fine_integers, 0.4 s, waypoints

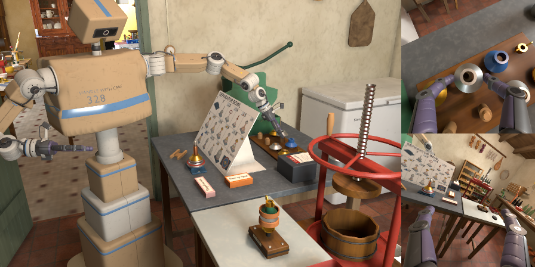R 358 -232 1062, 55 83 -9, 78 -47 41, 126, tips 0 -74 146, 0 74 147. L 441 725 879, 40 36 -84, 66 -75 0, 52, tips 0 35 146, 0 -33 146. Base. Camera 1397 -589 1492, -72 60 -36, 65 76 -3
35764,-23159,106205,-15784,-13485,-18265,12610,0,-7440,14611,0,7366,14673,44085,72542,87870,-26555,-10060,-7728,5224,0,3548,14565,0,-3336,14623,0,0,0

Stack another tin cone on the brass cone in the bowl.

35723,-23184,106208,-15792,-13486,-18257,12610,0,-7436,14613,0,7361,14675,43853,64858,100396,-27273,-8672,-8049,3775,0,2375,14356,0,-1661,14316,1,0,1
